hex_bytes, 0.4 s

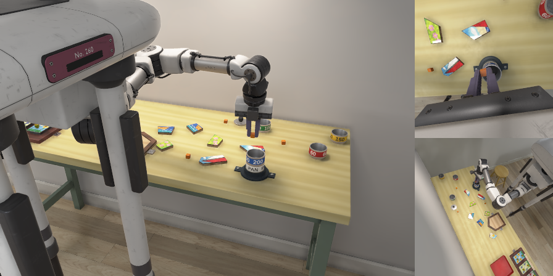R 140 526 966, 4 99 16, 98 0 -22, 13. Base. Camera 663, -1 49 87, 100 1 0

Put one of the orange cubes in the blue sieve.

70485983D75D836B22EC9800800800
